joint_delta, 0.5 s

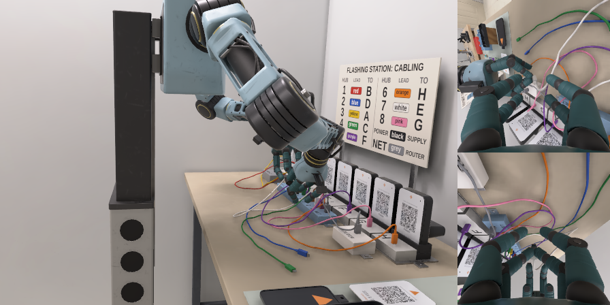R joints 18 53 -55 117 68 -55 -135, 336 -87 114, 0 57 -82, -100 0 0, 17, tips 19 -17 131, 19 17 131, -19 7 128, -19 -6 128. L joints 20 41 -56 117 67 -54 -40, 330 -14 161, -1 -72 -69, 1 69 -72, 35, tips 19 26 131, 19 -25 131, -19 -26 132, -19 26 131. Torso joints 841. Base. Camera -68 -1040 407, 20 96 -18, 98 -20 3

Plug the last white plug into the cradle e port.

R500500500500500499500499t500500500i500500500m500486492r500515492 L455459488413572593368482t500491500i500511500m500511500r500491500 B500500500
